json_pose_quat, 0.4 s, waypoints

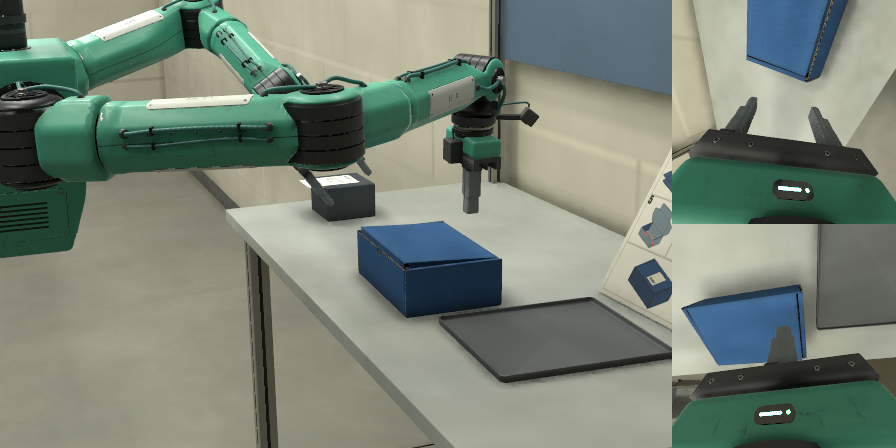R 747 -197 166, 0 7 -100, 0 -100 -7, 0. L 617 52 161, 56 0 -83, -83 0 -56, 77. Base. Camera 45 -1727 602, 28 92 -27, 95 -30 -3
{"right": {"position": [0.747, -0.197, 0.166], "rotation": [0.034, -0.999, -0.001, 0.001], "gripper": 0.000}, "left": {"position": [0.617, 0.052, 0.161], "rotation": [0.209, -0.675, 0.677, -0.207], "gripper": 0.077}, "base": [0.000, 0.000, 0.000]}

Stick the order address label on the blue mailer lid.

{"right": {"position": [0.738, -0.208, 0.172], "rotation": [-0.001, -1.000, 0.000, -0.002]}, "left": {"position": [0.611, 0.150, 0.174], "rotation": [0.247, -0.664, 0.663, -0.241]}, "base": [-0.001, 0.001, 0.000]}
